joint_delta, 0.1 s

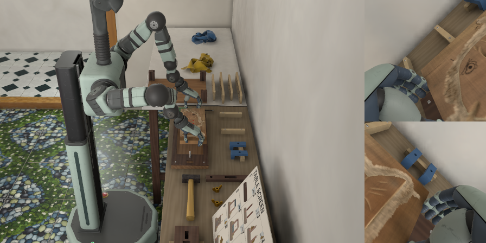R joints 117 31 52 129 58 33 7, 455 -139 94, 0 9 -100, 100 -9 0, 44, tips 12 11 104, 18 67 105, 3 68 105, -10 68 102. L joints 141 -9 4 131 1 28 18, 453 154 97, 1 -9 -100, -100 -9 0, 44, tips 12 -11 104, 18 -67 105, 3 -67 105, -10 -69 102. Torso joints 718. Base. Camera 431 -1702 1217, -1 84 -54, 100 2 0

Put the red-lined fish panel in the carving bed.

R466507482516478551497500t513500500i503499500m500500500r500500500 L451504551505555551535501t510501500i504501500m500501500r500500500 B500500500
